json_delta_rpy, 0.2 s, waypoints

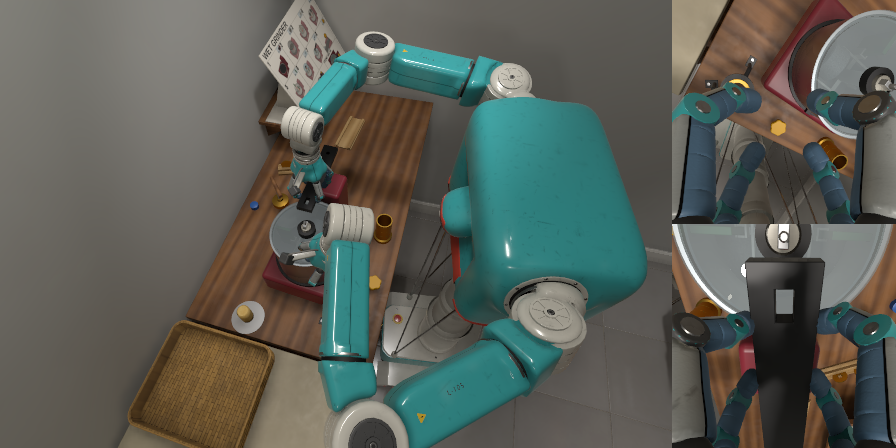R 476 -76 1154, 2 0 -100, 57 -82 1, 52, tips 0 -32 122, 33 0 122, 0 33 123, -33 0 122. L 412 150 1199, 29 -10 -95, 89 -32 31, 46, tips 0 30 123, 30 0 123, 0 -30 123, -30 0 123. Base. Camera 305 456 1885, 11 -51 -85, -99 -13 -5

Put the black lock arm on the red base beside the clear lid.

{"right": {"position": {"x": 5.4, "y": 27.5, "z": -19.2}, "rotation": {"roll": -0.3, "pitch": 1.3, "yaw": -1.5}, "grip": 0.29, "thumb": {"thumb_x": 0.0, "thumb_y": 32.8, "thumb_z": -17.9}, "index": {"index_x": -46.0, "index_y": 1.0, "index_z": -32.0}, "middle": {"middle_x": 2.0, "middle_y": -47.0, "middle_z": -33.0}, "ring": {"ring_x": 45.0, "ring_y": 2.0, "ring_z": -30.0}}, "left": {"position": {"x": -0.1, "y": 0.2, "z": 0.1}, "thumb": {"thumb_x": 0.0, "thumb_y": 0.1, "thumb_z": -0.1}, "index": {"index_x": 0.1, "index_y": 0.0, "index_z": -0.3}, "middle": {"middle_x": 0.0, "middle_y": -0.2, "middle_z": -0.3}, "ring": {"ring_x": 0.3, "ring_y": 0.0, "ring_z": -0.1}}, "base": {"forward": 0.2, "left": 0.0, "turn_left": 0.0}}
